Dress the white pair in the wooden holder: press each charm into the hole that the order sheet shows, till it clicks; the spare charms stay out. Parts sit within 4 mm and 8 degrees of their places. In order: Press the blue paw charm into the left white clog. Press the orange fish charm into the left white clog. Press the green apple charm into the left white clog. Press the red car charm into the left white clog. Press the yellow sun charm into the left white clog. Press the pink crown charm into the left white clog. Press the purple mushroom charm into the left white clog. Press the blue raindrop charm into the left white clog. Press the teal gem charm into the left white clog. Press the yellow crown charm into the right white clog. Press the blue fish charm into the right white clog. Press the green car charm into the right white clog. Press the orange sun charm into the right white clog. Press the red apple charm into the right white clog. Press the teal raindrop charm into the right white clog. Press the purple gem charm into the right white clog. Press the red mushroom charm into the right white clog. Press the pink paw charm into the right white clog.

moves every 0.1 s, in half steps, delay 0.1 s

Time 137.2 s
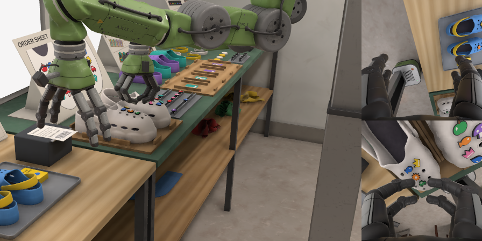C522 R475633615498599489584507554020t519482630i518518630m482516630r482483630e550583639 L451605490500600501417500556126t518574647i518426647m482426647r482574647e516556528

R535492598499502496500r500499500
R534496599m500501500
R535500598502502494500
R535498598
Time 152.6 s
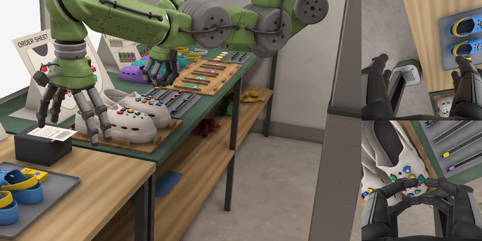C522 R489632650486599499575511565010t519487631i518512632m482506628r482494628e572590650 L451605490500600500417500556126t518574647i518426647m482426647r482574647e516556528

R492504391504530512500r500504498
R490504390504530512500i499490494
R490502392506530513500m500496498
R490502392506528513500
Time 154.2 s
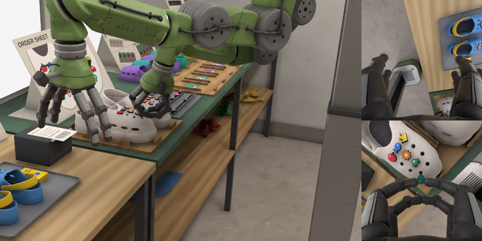C522 R483638601474595516592520534010t519487631i518512632m482506628r482494628e564590631 L451605490500600501417500556126t518574647i518426647m482426647r482574647e516556528

R497516508
R498510506
R499508504499502502500
R501506503
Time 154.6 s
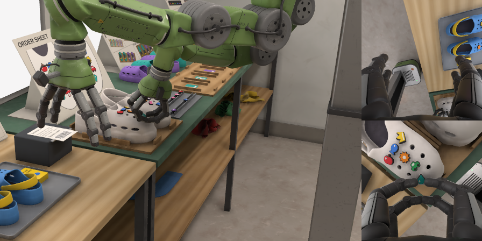C522 R481642602474595516592520534010t519487631i518512631m482506628r482494628e564591631 L451605490500600500417500556126t518574647i518426647m482426647r482574647e516556528

R501502503
hold
hold
hold
R503508503
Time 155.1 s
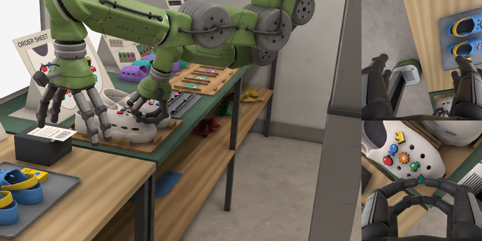C522 R481643602473595516592520533010t519487631i518512632m482506628r482494628e564592631 L451605490500600501417500556126t518574647i518426647m482426647r482574647e516556528

R502518505
R504520506
R506524508i500488494m500495497r500505497
Rt500509496i500487494m500493496r500507496
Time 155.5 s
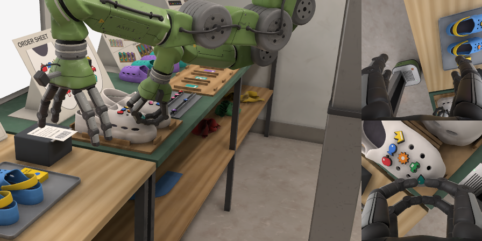C522 R481644602472595516592522533010t519486630i518512630m482506628r482494628e564592632 L451604490500600501417500556126t518574647i518426647m482426647r482574647e516556528

hold
Ri500487494
hold
R504518506
R505506504
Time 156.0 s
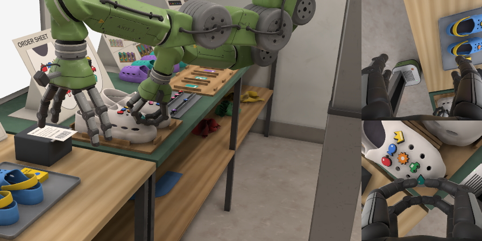C522 R481644603472595516592522533010t519486629i518512630m482506628r482494628e564592632 L451605490500600501417500556126t518574647i518426647m482426647r482574647e516556528

R504494501t500507498i500490496m500494497r500506497
R502492501495498496500t500503499i500496498m500498499r500502499
Rt500499499i500500499m500501500r500499500
R504494501496500499500t500498499i500501499
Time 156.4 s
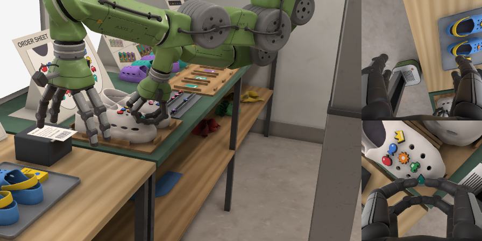C522 R481644602474595514592520533010t519487631i518512631m482506629r482494628e564592632 L450605490500600501417500556126t518574647i518426647m482426647r482574647e516556528

R506492500t500497499i500502499m500502500r500498500
R507488498i500503500m500502500r500498500
R510480497t500499500i500502500m500506501r500494501
R518462504498500499500t499500501i500503501m500508502r500492502
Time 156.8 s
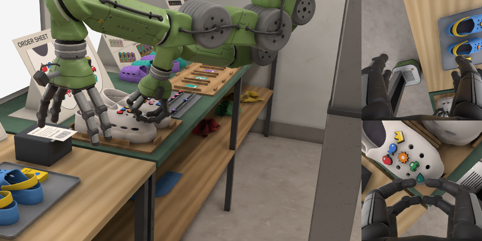C522 R482642602474596513592520533015t519484629i518514630m482509629r482491629e564592632 L451605490500600501417500556126t518574647i518426647m482426647r482574647e516556529

R527448518499498497500
R534456553496496494500r500496501
R536474583493492491500
R536488600491490488500r500499500
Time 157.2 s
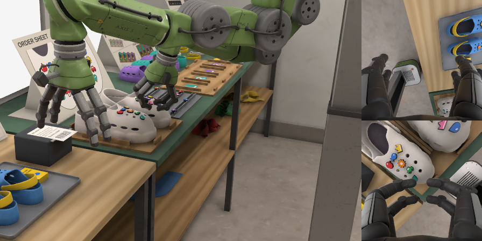C522 R487633609476597510592519534017t518484630i518516631m482516631r482484630e568591635 L451605490500600501417500556126t518574647i518426647m482426647r482574647e516556528

R533492603490490486500
R531496604490490486500
R531496604492488487500
R531496603492488487500
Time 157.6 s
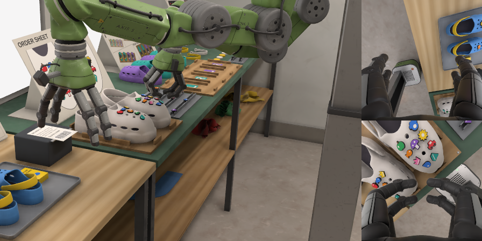C522 R493632627483599502591514539017t518484630i518517631m482516631r482484630e575592644 L451605490500600501417500556126t518574647i518426647m482426647r482574647e516556528

R533494603493490485500
R533498603493490485500
R531506603493488485500
R530528594493488485500
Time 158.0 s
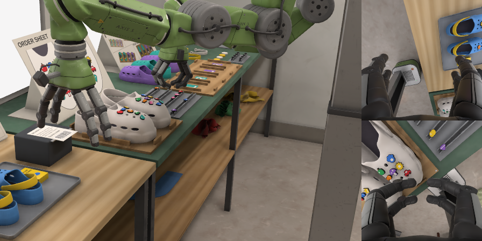C522 R500631651495600494588508547017t518484630i518517631m482516631r482484630e578590650 L451605490500600501417500556126t518574647i518426647m482426647r482574647e516556528

R527554580493490485500
R518576555494490487500
R512584536497492490500
R508574518499496496500
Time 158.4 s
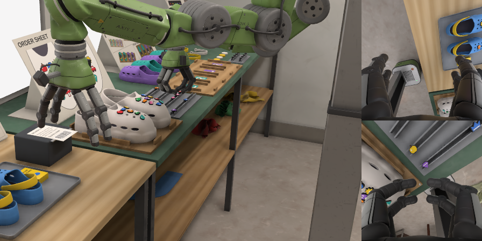C522 R504644665506599488584502554017t518484630i518517631m482516631r482484630e576590654 L451605490500600501417500556126t518574647i518426647m482426647r482574647e516556528

R506554508
R505528504
hold
R504500499500500500500
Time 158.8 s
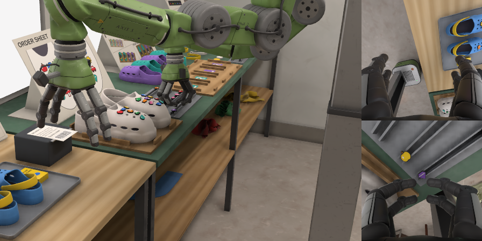C522 R505653667507599488584500554017t518484630i518517631m482516631r482484630e575593655 L451605490500600501417500556126t518574647i518426647m482426647r482574647e516556528

hold
hold
R502514501
R504526499
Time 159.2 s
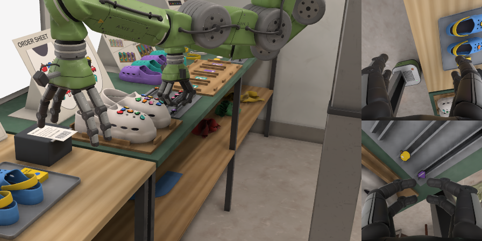C522 R505654667507599488584500555017t518484630i518517631m482516631r482484630e575593654 L451605490500600501417500556126t518574647i518426647m482426647r482574647e516556528

R504526499
R504516501t500503500i500497500m500497500r500503500
R502508501t500505500i500495500m500495500r500505500
R502504501i500495500m500495500
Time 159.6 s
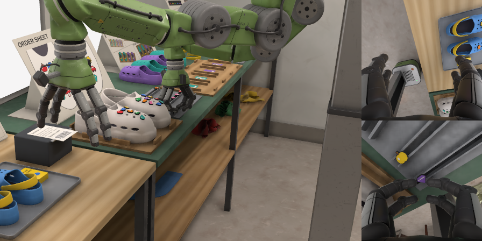C522 R506658667508599488584500555016t518484630i518516631m482516631r482484630e576594654 L451605490500600501417500556126t518574647i518426647m482426647r482574647e516556528

Rt500504500i500495500m500496500r500504500
Rt500501499i500496498m500498499r500502499
Rt500504497i500492495m500494496r500506496
R504500501t500507495i500487492m500490494r500509494
R504492501t500507495r500508495
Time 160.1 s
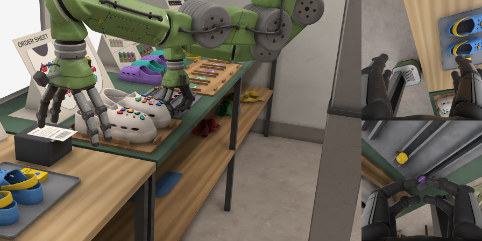C522 R506659667507599488584500555011t518487631i518513631m482509629r482490629e576594654 L451605490500600501417500556126t518574647i518426647m482426647r482574647e516556528

R502478501t500509495i500485492m500493496r500507497
R501452498502502501500
R498430495501508503500
R496420488501518504500i500486492
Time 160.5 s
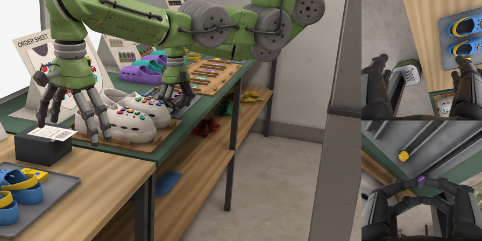C522 R506654666507599489584500554010t518487631i518513631m482506628r482494627e576593654 L451605490500600500417500556126t518574647i518426647m482426647r482574647e516556528

R490418480500528506500
R485426471500532506500i500487493m500494497r500505497
R481438464500534506500t501508495m500495498r500505498
R476456453502536507500i500488494
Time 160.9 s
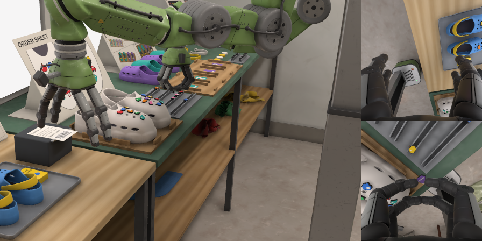C522 R503638662500599489592504538010t518487631i518513631m482506628r482494627e577590653 L451605490500600501417500556126t518574647i518426647m482426647r482574647e516556528

R473470444502536507500r500504498
R472484437502536507500i500489494m500496498
R468492435502534507500t499507495r500503498
R468500435504534508500i500490494m500497498
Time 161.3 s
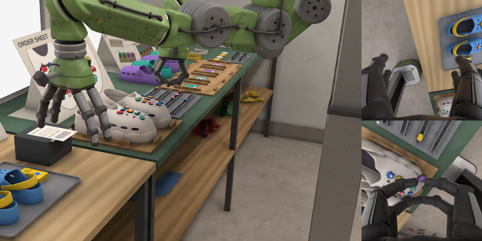C522 R498631653494599491598508516011t519487631i518513632m482506628r482494628e575591651 L451605490500600500417500556126t518574647i518426647m482426647r482574647e516556528

R470500436504536508500t500507496r500503499
R470500436504536508500
R470500436504536508500
R470500436504536506500
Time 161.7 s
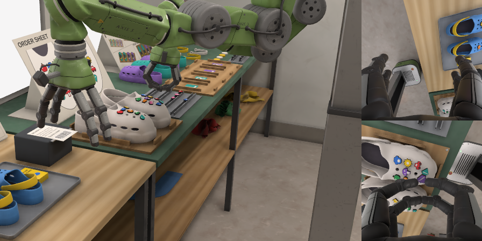C522 R490631637487599498598513488010t518487631i518513632m482506628r482494628e571593647 L451605490500600500417500556126t518574647i518426647m482426647r482574647e516556528

R469500438504534506500
R469500438506534506500t500506496
R469500438506536506500
R469498438507536505500i500490495
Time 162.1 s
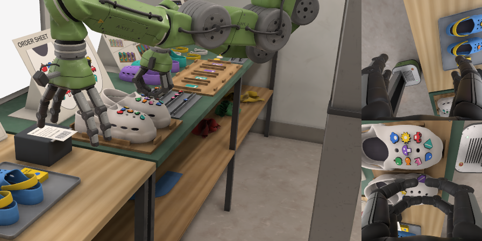C522 R483631624483598506592518464010t519487631i518513632m482506628r482494628e565592641 L451605490500600500417500556126t518574647i518426647m482426647r482574647e516556528

R470498436507534505500
R467500431507532505500
R468502429505530504500
R473504439503520503500
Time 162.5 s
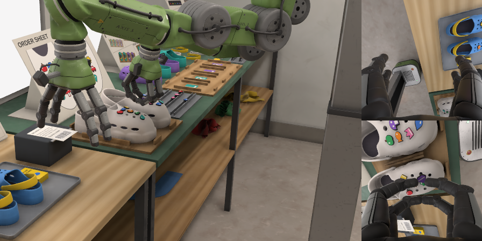C522 R476632610483597516579523443010t519487631i518513632m482506628r482494628e555587631 L451605490500600500417500556126t518574647i518426647m482426647r482574647e516556529

R481504457499510502500
R491502478
hold
hold
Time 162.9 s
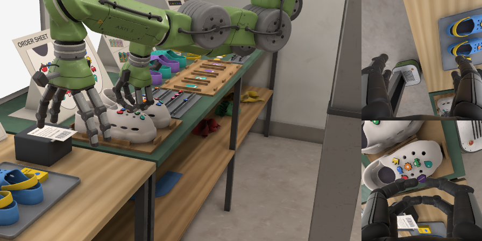C522 R471633600484597519573525436010t519487631i518513632m482506628r482494628e548582624 L451605490500600501417500556126t518574647i518426647m482426647r482574647e516556529

hold
R499514508
R493530513
R495532513
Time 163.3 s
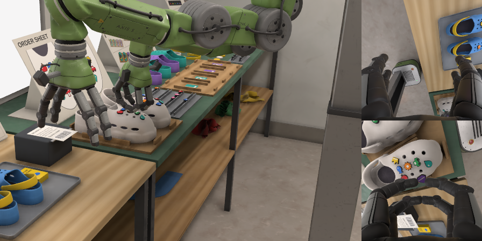C522 R470634600484597519573524436010t519487631i518513632m482506628r482494628e548583625 L451605490500600500417500556126t518574647i518426647m482426647r482574647e516556529

R499524508
R502516507
R502512505
R502508505
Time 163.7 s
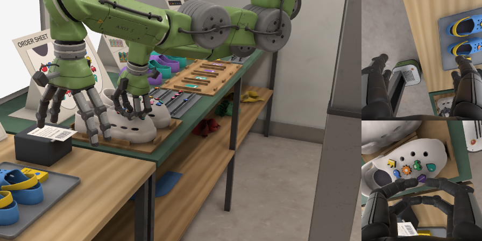C522 R469640602484597519573524436010t519487631i518513632m482506628r482494628e548584626 L451605490500600501417500556126t518574647i518426647m482426647r482574647e516556529

hold
R501502503
hold
R504498501i501490494
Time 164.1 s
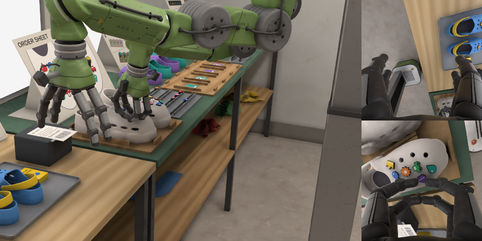C522 R469641603484597519573524436010t519487631i518513632m482506628r482494628e548584626 L451605490500600501417500556126t518574647i518426647m482426647r482574647e516556528

Ri501490494
R504500501i501490494
R503508503i501490494
R504518506i501490494
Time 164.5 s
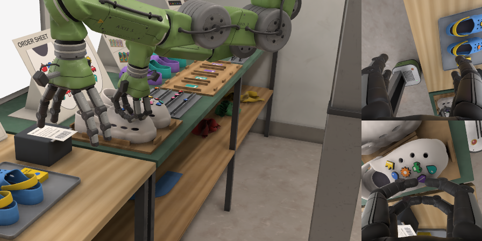C522 R469641603484597519573524436010t519487631i518513632m482506628r482494628e549585626 L451605490500600501417500556126t518574647i518426647m482426647r482574647e516556529

R506522506i501489494r500503498
R507526509t500509496i501487494m500494496r500506496
Ri501487494m500493496r500507496
Rt500510496i500486494
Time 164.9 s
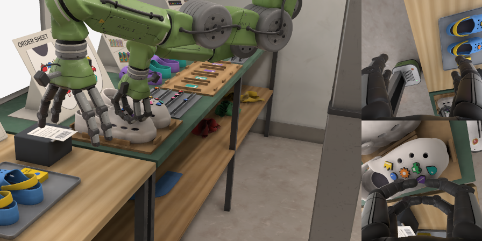C522 R469643603483597519573525436011t519486629i518513629m482506628r482494628e549585626 L451605490500600501417500556126t518574647i518426647m482426647r482574647e516556528

R508522507
hold
R508520507
R507506505
R506494502t500508497i500489496m500495497r500505497
R504492499497500501500t500502499i500496498m500498499r500502499
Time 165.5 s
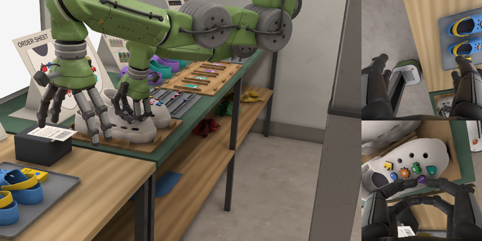C522 R469642603484597519573525436011t519486630i518513630m482506628r482494628e548585626 L451605490500600501417500556126t518574647i518426647m482426647r482574647e516556528

R504494499496498505500t500499499i500500499m500501500r500499500
R504494499t500498499i500501499
R504492501t500497499i500503499m500502500r500498500
R503486499t500498500i500502500m500504500r500496500
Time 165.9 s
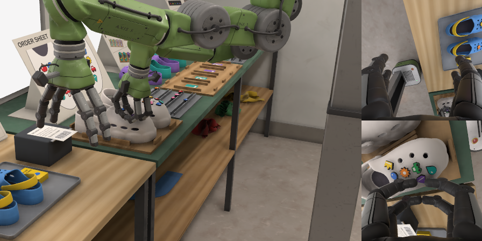C522 R469642603482597517573525436011t519486630i518513630m482507628r482493628e550586627 L451605490500600500417500556126t518574647i518426647m482426647r482574647e516556529

R503478499m500507501r500494501
R505464510t500498501i500504501m500509502r500491502
R506452530498498499500m500508502
R507462564496496499500r500495501
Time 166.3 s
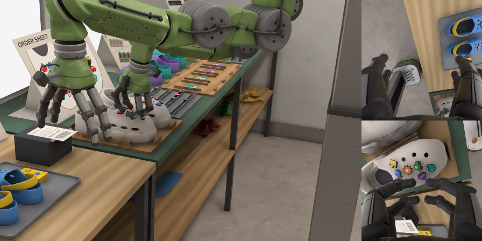C522 R470637603482597517573525436017t519483630i518515630m482513629r482487629e550585627 L451605490500600501417500556126t518574647i518426647m482426647r482574647e516556528

R507480592494494498500r500497501
R507494605492490497500
R506496606492488497500
R505496604493488495500
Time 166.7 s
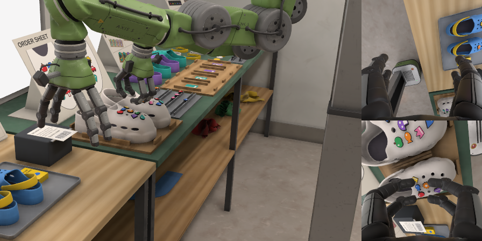C522 R471632617482597513576522438021t519481630i518518631m482518630r482482630e554588636 L451605490500600501417500556126t518574647i518426647m482426647r482574647e516556529

R505496604493488495500
R505496604493488495500
R505496604493488495500
R505496606493486495500
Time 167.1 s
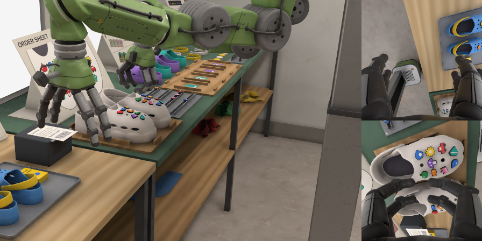C522 R471631638484599505582516445021t519481630i518518631m482518630r482481631e556589646 L451605490500600501417500556126t518574647i518426647m482426647r482574647e516556528

R505496606493486495500
R505500604491488495500
R505508604491488495500
R507524600493488495500
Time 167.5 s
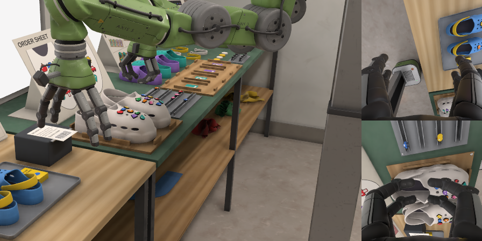C522 R472631660487599498587511452021t519481630i518518631m482518630r482481631e554587655 L451605490500600501417500556126t518574647i518426647m482426647r482574647e516556528

R505534598493488495500
R507542594493488495500
R507548592495488496500
R506556585497490497500
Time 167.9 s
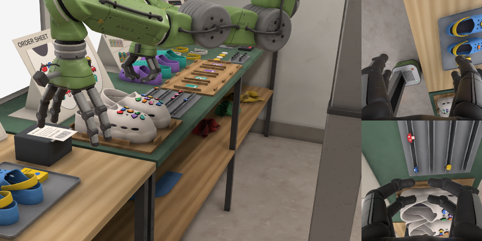C522 R472636681492599491592504460021t519481630i518518631m482518630r482481631e550585665 L451605490500600501417500556126t518574647i518426647m482426647r482574647e516556528

R505560574496494499500
R503554550
R504544525
R504526508
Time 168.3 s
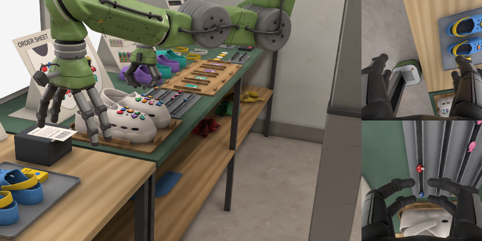C522 R473649697496599486594499466021t519481630i518518631m482518630r482481631e545582673 L451605490500600500417500556126t518574647i518426647m482426647r482574647e516556528

hold
hold
hold
R503514499
